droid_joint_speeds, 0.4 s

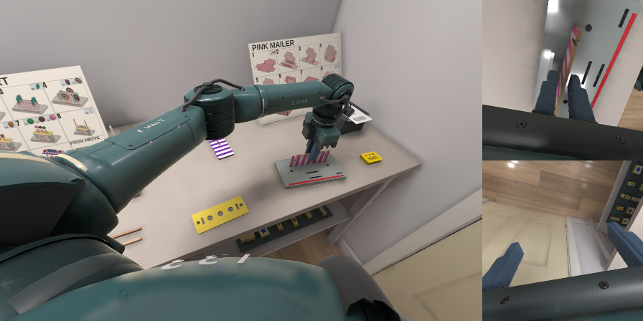R joints 151 70 -117 113 -60 111 -119, 331 -336 1143, 0 0 -100, 30 95 0, 110. L joints 81 2 -85 47 -99 88 -9, 584 24 861, 0 1 -100, -80 -60 0, 16. Torso joints 358. Base. Head 26 47. Camera 102 35 1286, 62 30 -73, 43 -90 0

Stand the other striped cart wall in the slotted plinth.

[0.00, 0.00, 0.00, 0.00, 0.00, 0.00, 0.00, 0.00, 0.14, 0.43, 0.08, 0.76, 0.10, 0.23, 0.33, 0.77, 0.000, 0.000, 0.000, 0.000, 0.00, 0.00]
